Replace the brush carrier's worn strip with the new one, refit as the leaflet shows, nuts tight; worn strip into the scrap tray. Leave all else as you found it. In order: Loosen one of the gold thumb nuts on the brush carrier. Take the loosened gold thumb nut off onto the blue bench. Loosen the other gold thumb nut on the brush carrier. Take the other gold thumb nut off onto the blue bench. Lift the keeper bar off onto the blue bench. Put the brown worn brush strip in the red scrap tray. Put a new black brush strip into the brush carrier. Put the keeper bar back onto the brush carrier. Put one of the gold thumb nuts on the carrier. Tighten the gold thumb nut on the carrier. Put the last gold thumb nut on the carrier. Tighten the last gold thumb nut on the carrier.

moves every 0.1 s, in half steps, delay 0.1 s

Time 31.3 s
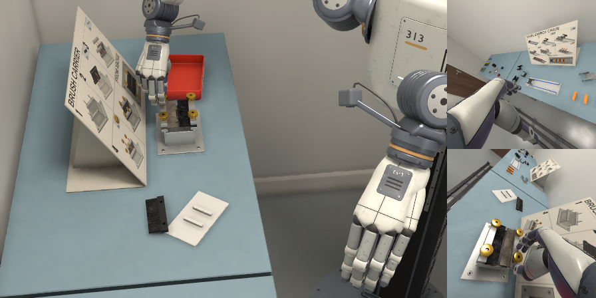C541 R456757595500600499473500404031t515524625i524570625m507570626r490541566l479539559e506643621 L549675401500600500551500586096t515512623i521394624m504394625r487393622l472396602e638662418

R502500501502612501500
R504500501502610501500
R508502499501610498500t500506500i499495500m500494500e586576566
R507502498501610498500e552584544
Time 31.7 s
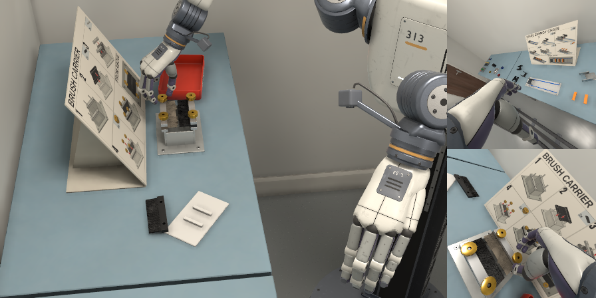C541 R456757595500600500411500454031t515524625i524570625m507570626r490541566l479539559e523646632 L549675401500600500551500586096t515512623i521394624m504394625r487393622l472396602e638661418

R501498498502596501500t500506500i500495500m500494500
R500498497503566502500t500505500i500495500m500495500
R500500497502538501500t501500500i500495500m500499500
R500498497502516501500t501505498i499499499m500497498
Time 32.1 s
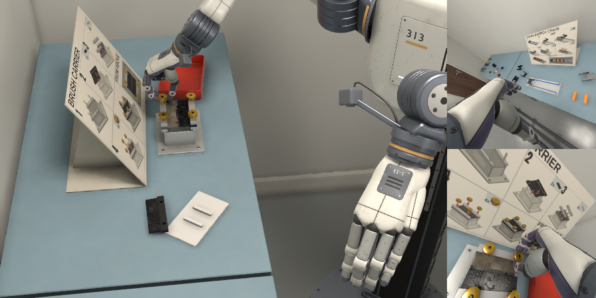C541 R457757595500600499402500518020t514529625i524564625m507564626r490541566l479539559e530660638 L549675401500600500551500586096t515512623i521394624m504394625r487393622l472396602e638661417

Rt502511496i499498498m499495497r500500498l500500498
Rt502516495i499496498m499493497r500500497
Rt501514496i499494498l501500497
R500498500r500500497l501501497
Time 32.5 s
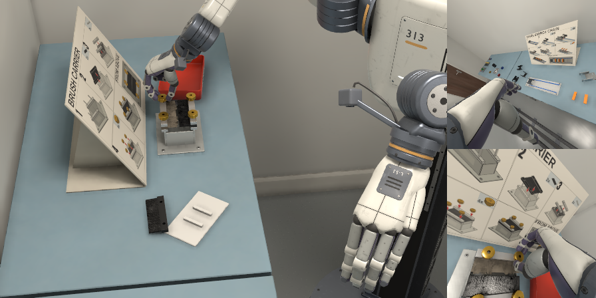C541 R457757595500600500403500525018t515531624i523564625m506564625r490541564l479539558e529662638 L549675401500600500551500586096t515512623i521394624m504394625r487393622l472396602e638661417

Rr500500497
R499498502m500493497l500500498
Rr500500497l500500498
hold
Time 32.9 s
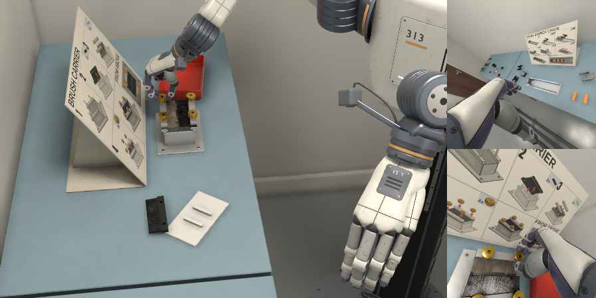C541 R457757595500600500403500525017t515531624i523563625m506563625r490541561l479540555e529662638 L549675401500600500551500586096t515512623i521394624m504394625r487393622l472396602e638661417

Rt501511497i500496499m500494498r500501497l500501498
Rt500509498i500497500m500496499l500501498
R500498500500496500500t501510497m500495498r500501498
R500498500500484500500t501512497i499496499m500494498r500501498l500501499
R499498502500466500500l500501499
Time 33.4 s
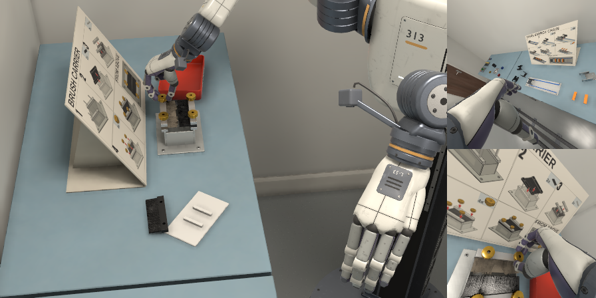C541 R457757595500600500403500525018t515530624i524563625m506563625r490541558l479541552e529661638 L549675401500600500551500586096t515512623i521394624m504394625r487393622l472396602e638661417

R499498502500434500500t500513496i499494498m500493497r499501499
R500498500500404500500t500514496r499501499
R500498500500390500500t499515496
R498498499500384500500
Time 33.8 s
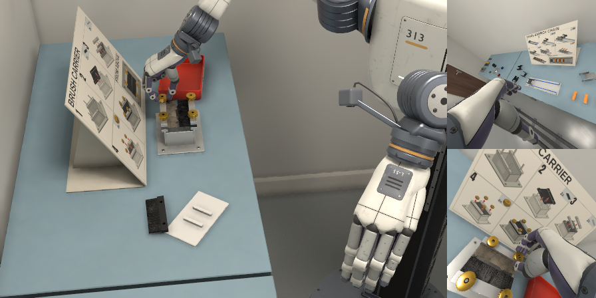C541 R457757595500600500400500491017t516530624i523563625m506563625r490542556l478542551e528652636 L549675401500600500551500586096t515512623i521394624m504394625r487393622l472396602e638661417

R498498499500384500500
R498498499498386499500m500494498e427492451
R500498500498384499500
R501500498498386499500
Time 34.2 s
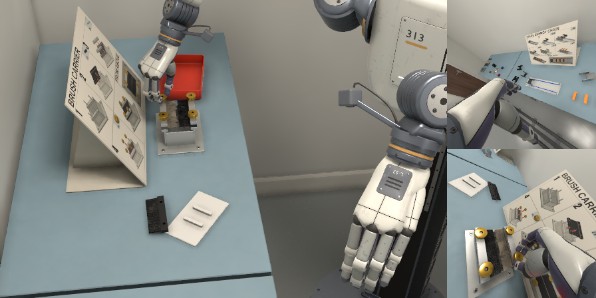C541 R456757595499600501447500415017t515530625i523563625m506562625r490543556l478542551e512642625 L549675401500600500551500586096t515512623i521394624m504394625r487393622l472396602e638661417

R501500498498386499500
R500498497501386498500
R500498497501386498500
R501500498501386498500
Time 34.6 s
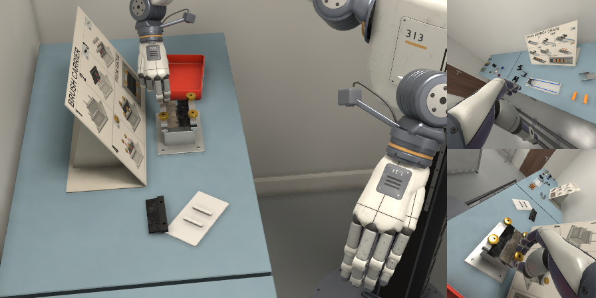C541 R456757595499600500526500403017t515531624i524563625m506563625r490543556l478542551e500648617 L549675401500600500551500586096t515512623i521394624m504394625r487393622l472396602e638661418

R501500498500386500500
R502498497500386500500e472534477
R502498497501386498500
R502500497501384498500
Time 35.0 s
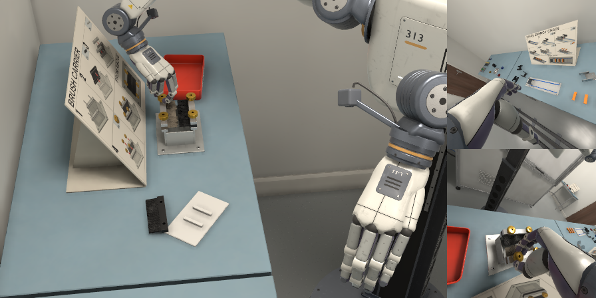C541 R456757595499600500588501453017t515531625i523563625m506563625r490543556l478542551e493655611 L549675401500600500551500586096t515512623i521394624m504394625r487393622l472396602e638661418

R503498500501386498500
R503498500501386498500
R503498500501386498500
R503498500502384501500e507490508
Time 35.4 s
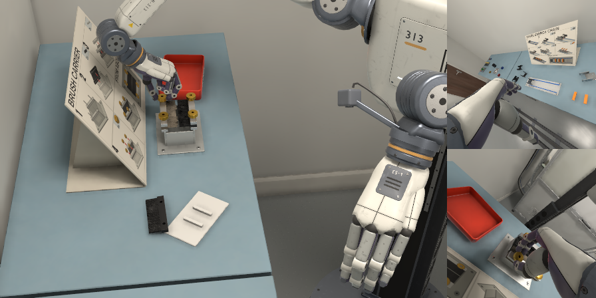C541 R456756595500600499598500522017t515530625i523563625m506563625r490543556l478542551e490657608 L548675401500600500551500586096t515512623i521394624m504394625r487393622l472396602e638662418

R503498500502386501500
R503500500500386500500
R503500500500386500500
R503500500500390500500
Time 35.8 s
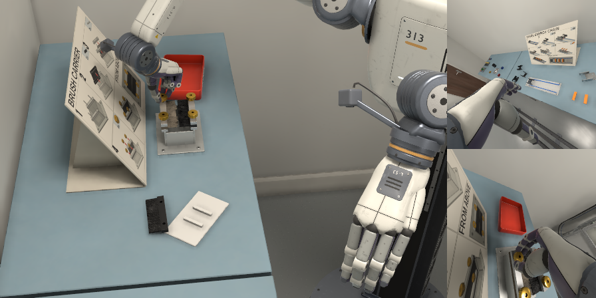C541 R456756595500600500542500591017t514530624i523562625m506563625r490543556l478542551e492653610 L549675401500600500551500586096t515512623i521394624m504394625r487393622l472396602e638661418

R503498500500416500500
R503496500500444500500
R503496500500472500500
hold
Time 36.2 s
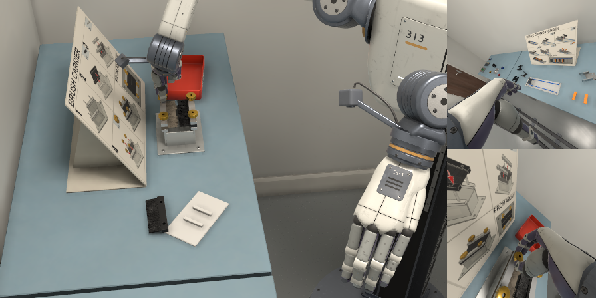C541 R456756595500600500482500598017t514531624i524562625m506563626r490543556l478542551e496646611 L549675401500600500551500586096t515512623i521394624m504394625r487393622l472396602e638661418

hold
R500500500
R500498500
R500486500
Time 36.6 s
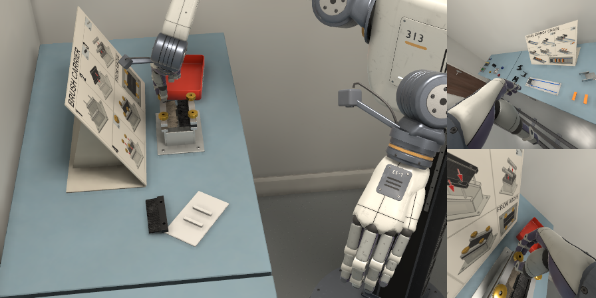C541 R457756595500600500477500597017t514531624i524562625m506563626r490543556l478542551e496645611 L549675401500600500551500586096t515512623i521394624m504394625r487393622l472396602e638661418

R503474500500504500500
R516466495500522500500
R532464487500544500500e508500509
R547472480500566500500
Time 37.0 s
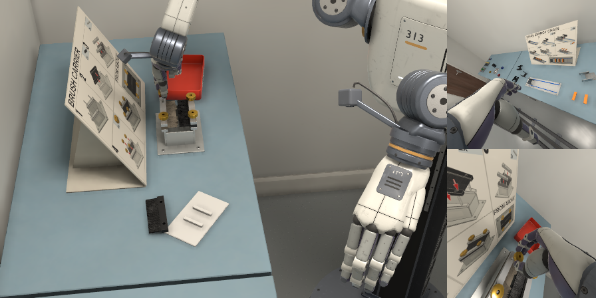C541 R458751595500600500484500599017t514531624i524562625m506563626r490543556l478542551e498643612 L549675401500600500551500586096t515512623i521394624m504394625r487393622l472396602e638661418

R558482476500582500500
R562494473501590498500
R561500475500590497500
R562506473498590499500
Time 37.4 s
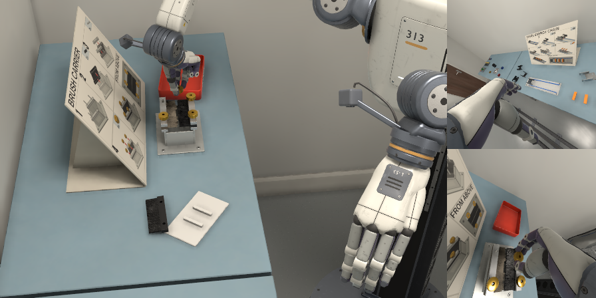C541 R469747590499600500537500593017t514531624i524562625m506563626r490543556l478542551e497645613 L549675401500600500551500586096t515512623i521394624m504394625r487393622l472396602e638661418

R563512475500590500500e504508508
R563518475500590500500e507506510
R561522475498588499500e510500510
R561530475498588499500e512498511
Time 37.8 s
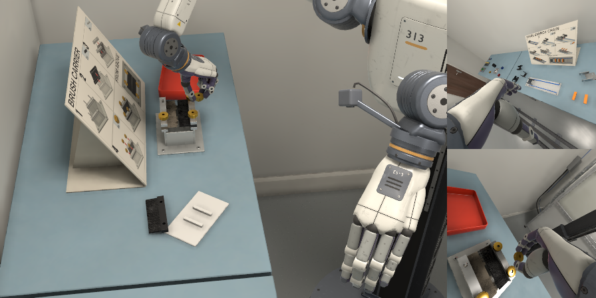C541 R482749584499600501585500552017t514531624i524562625m506563626r490543556l478542551e498646614 L549675401500600500551500586096t515512623i521394624m504394625r487393622l472396602e638661418

R561540475498586499500t502514496m500492497
R557554477498582499500
R551568481498574499500
R538580486500556500500
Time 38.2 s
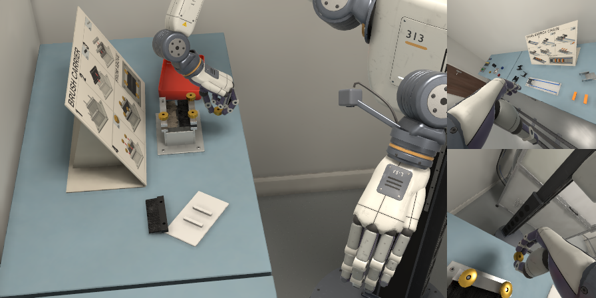C541 R493755580500600500600500501017t514531624i524562625m506563626r490543556l478542551e500646616 L549675401500600500551500586096t515512623i521394624m504394625r487393622l472396602e638661418

R522582491500534500500
R510566497499516502500
R503542500
R502524501
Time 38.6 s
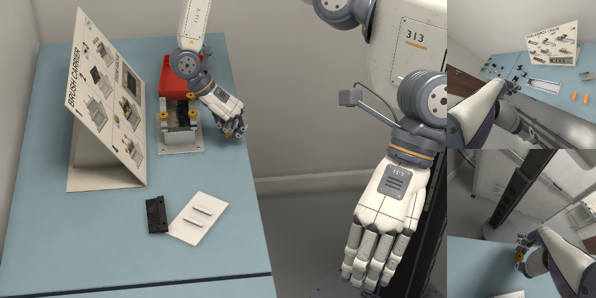C541 R500771577501600501594500467017t514531624i524562625m507563626r490543556l478542551e495653613 L549675401500600500551500586096t515512623i521394624m504394625r487393622l472396602e638661418

R500514500t502511497i499496499m500494498
R500506500t501504499i500499500m500498499
Rt500499500i500501500m500501500
R500502500t499497500i500503500m500503500
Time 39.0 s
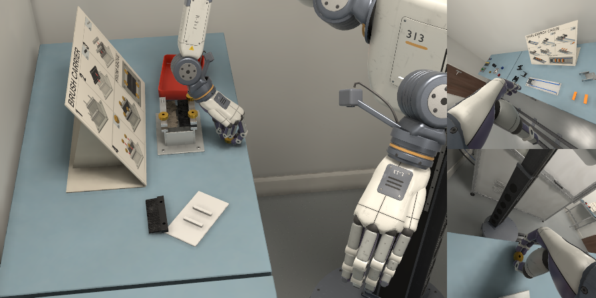C541 R500776577500600500594500466018t515530625i524563625m507563626r490543556l478542551e493656612 L549675401500600500551500586096t515512623i521394624m504394625r487393622l472396602e638661418

Rt499495500i500505500m500505500
Rt500493500i500507500m500507500r500500503l500498504
Rt501496500i500504500m500504500r500499504l500499503
Rr500498507l501498506
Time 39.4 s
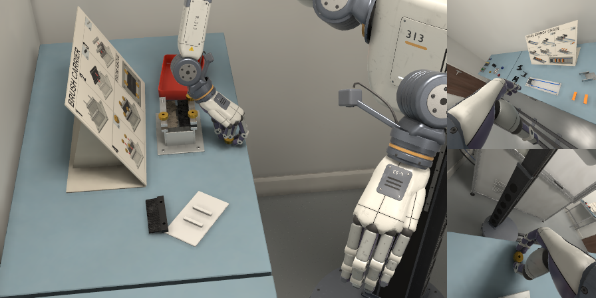C541 R500777577500600500594500466028t514525625i524568625m507569626r490543556l478541552e493656612 L549675401500600500551500586096t515512623i521394624m504394625r487393622l472396602e638661418

R500498500r500499504l501500503
R500490500r500501504l500500503
R500478500500502500500r500500502l500500502
R496454499500512500500r500500502e528470523
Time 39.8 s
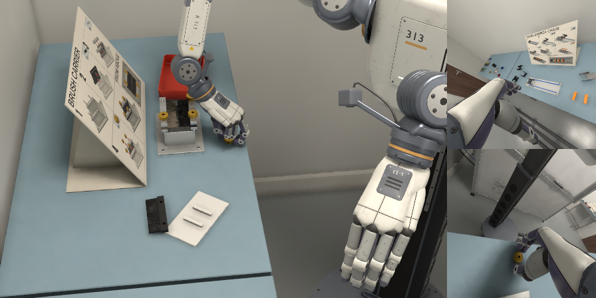C541 R500776577500600500594500466032t515523625i524570625m507570626r490541562l478540557e494655612 L549675401500600500551500586096t515512623i521394624m504394625r487393622l472396602e638661418

R487434501500528500500
R477430501500554500500r500500501l501500501
R467436501498576499500r500499501
R460446500498590499500
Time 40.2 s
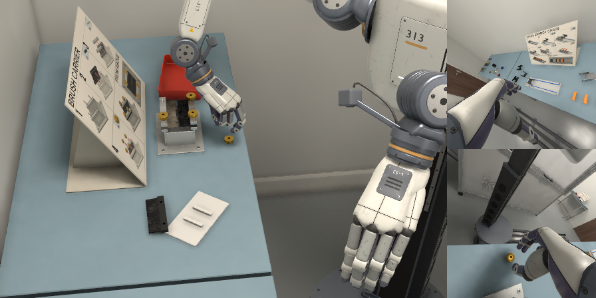C541 R497764577500600500585501448032t515523625i524570625m507570626r490541564l478540559e501647618 L549675401500600500551500586096t515512623i521394624m504394625r487393622l472396602e638661417

R456458500500596500500r500499501e564470537
R457468501500600500500
R457474501499602502500
R457480501500600500500
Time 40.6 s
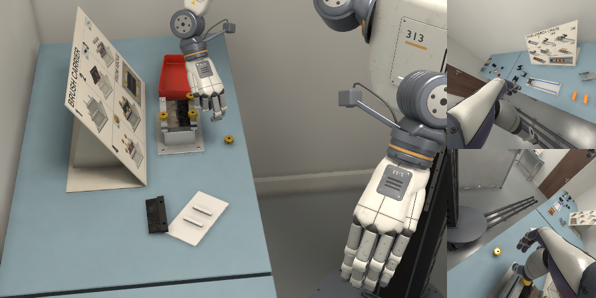C541 R488755577500600500533500406032t515523625i524570625m507570626r490540566l479540559e514640625 L549675401500600500551500586096t515512623i521394624m504394625r487393622l472396602e638662417

R456482500500602500500
R456486500499602502500
R456490500499602502500
R456492500500602500500
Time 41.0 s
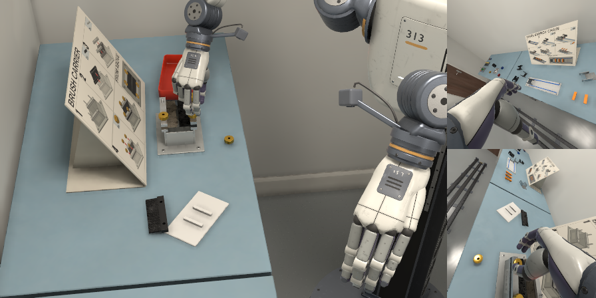C541 R479751577500600500461500408032t515523625i524570625m507570626r490540566l479540559e524636629 L549675401500600500551500586096t515512623i521394624m504394625r487393622l472396602e638661418

R456494500502602501500
R456496500502602501500e496532512
R454500498502602501500
R454504498502602501500
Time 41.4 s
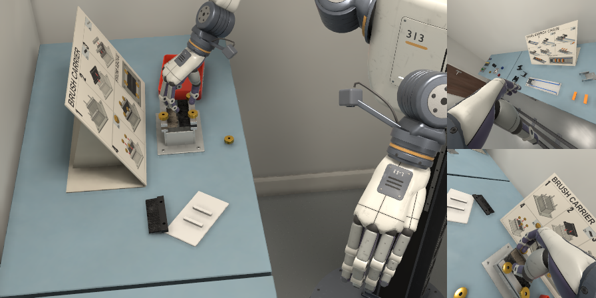C541 R470749577500600499409500458032t515523625i524570625m507570626r490540566l479540559e526640632 L549675401500600500551500586096t515512623i521394624m504394625r487393622l472396602e638661418

R455508497502600501500
R460514498502592501500
R467520498503574500500
R480526497503544500500
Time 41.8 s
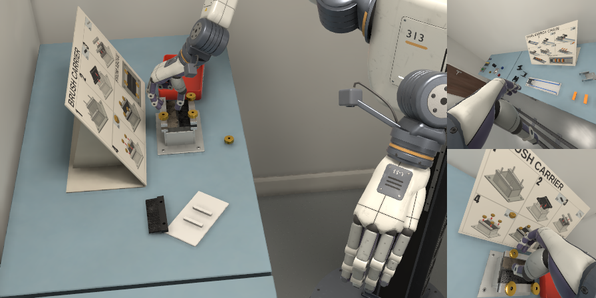C541 R462750577500600499402500520032t515523625i524570625m507570626r490540566l479540559e516652630 L549675401500600500551500586096t515512623i521394624m504394625r487393622l472396602e638661417

R491530496
R498524499
R500514500t500506500i500495501m500494500
R500508500i500490501
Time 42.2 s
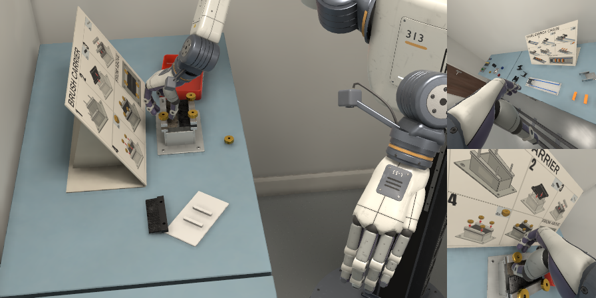C541 R459756577500600500411500546032t515523625i524570625m507570626r490540566l479540559e508657626 L549675401500600500551500586096t515512623i521394624m504394625r487393622l472396602e638661417

Rt500506500i500495500m500494500
Rt500505499i500494499m500494499
Rt500503499m499498499
Rt501508497i499493498m499496498r500500498l500500499
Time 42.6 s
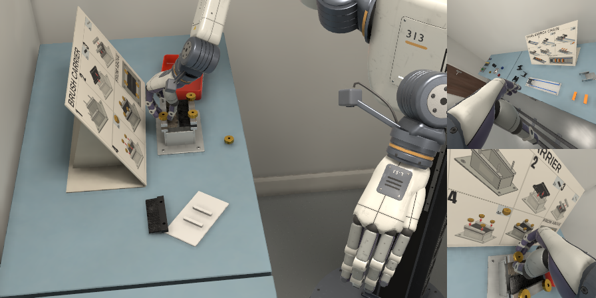C541 R459757577500600500411500546021t515528625i524564626m507564626r490540566l479540559e507658626 L549675401500600500551500586096t515512623i521394624m504394625r487393622l472396602e638661417

Rt501510497i499493498m499496498r500500497l500500497
hold
Rt501510497i499493498r500500497
R500500500500492500500r500500497l501501498
R500500500500476500500t501511497m500496498l501501498
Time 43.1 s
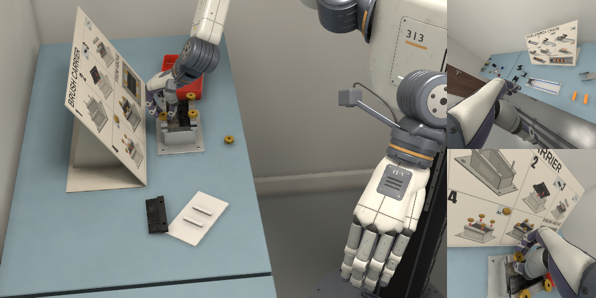C541 R459757577500600500411500546018t515529624i524562626m506563625r490540563l478540556e507658626 L549675401500600500551500586096t515512623i521394624m504394625r487393622l472396602e638661417

R500498500500450500500r500500497l501501498
R500498500500418500500i498492498l500500498
R500498500499396502500r500501497l500500498
R500498500499386502500t501513497m500496499l500500498
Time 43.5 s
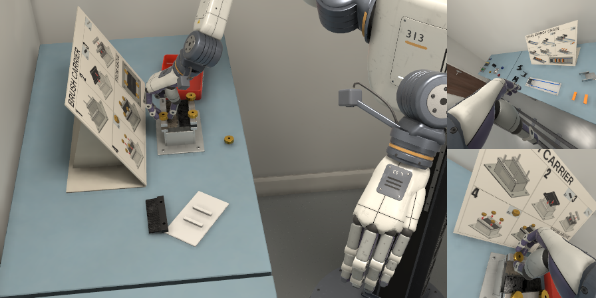C541 R458757577500600500401500513018t515529624i524562626m506563625r490540559l479541554e512653628 L549675401500600500551500586096t515512623i521394624m504394625r487393622l472396602e638661417

R500500500498386499500t501514496m500495498r500501498l500501498
R500500500498386499500i499492497r500501499
R500498500500388500500r500501499
R500498500500386500500r500501499
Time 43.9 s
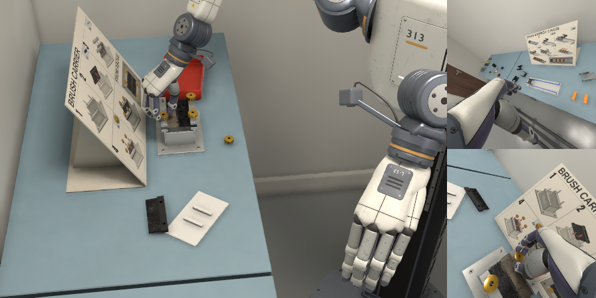C541 R459757577500600500423500436018t515530624i524562626m506562625r490541557l478541552e514645627 L549675401500600500551500586096t515512623i521394624m504394625r487393622l472396602e638661417

R500500500498388499500
R501500498498388499500
R501498498500386500500r499501499e450538470
R501498498500386500500
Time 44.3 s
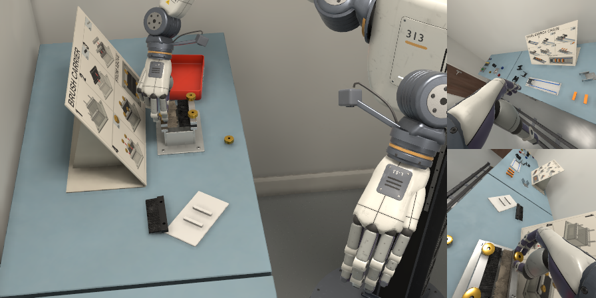C541 R459757577500600500494500400017t515530624i524562625m506562625r490542556l478542551e506648622 L549675401500600500551500586096t515512623i521394624m504394625r487393622l472396602e638661417

R501498498501388498500
R501498498501388498500
R501500498501386498500
R501500498501388498500
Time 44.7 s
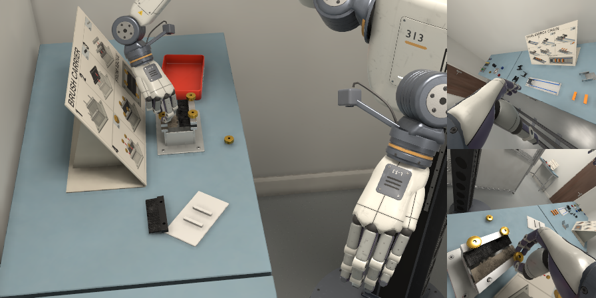C541 R459757577499600500569500428017t514530624i524562625m506563625r489543556l478542551e495656614 L549675401500600500551500586096t515512623i521394624m504394625r487393622l472396602e638661418

R501498498501386498500
R501498498501388498500
R501498498500388500500
R501498498500386500500
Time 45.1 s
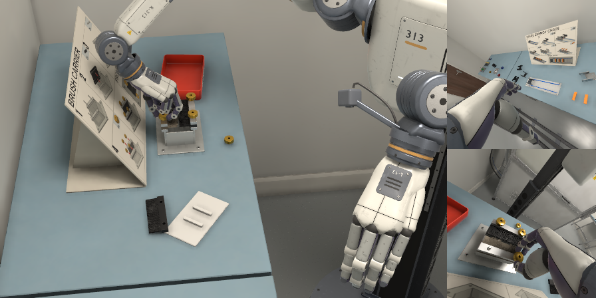C541 R458757577500600500600500500017t514530624i524562625m506562625r489543556l478542551e489662607 L549675401500600500551500586096t515512623i521394624m504394625r487393622l472396602e638661418

R501498498502386501500e495514496
R503498500502388501500
R501498498502388501500
R503498500500388500500
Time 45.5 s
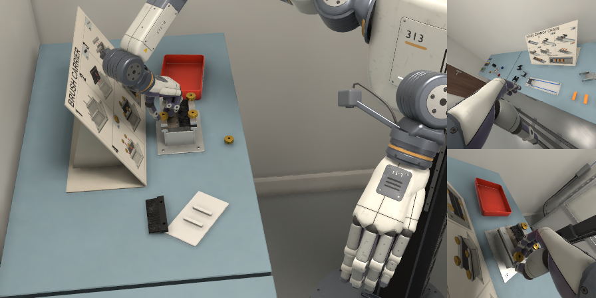C541 R458757577500600500575500567017t514530624i524562625m506562625r489543556l478542551e488665606 L549676401500600500551500586096t515512623i521394624m504394625r487393622l472396602e638661418

R503498500500404500500t501507498i499496499m500498499
R503498500500430500500t500501500i500501500m500500501
Rt500498500i500502500m500502500
R501500498500508500500t499496500i500504500m500504500
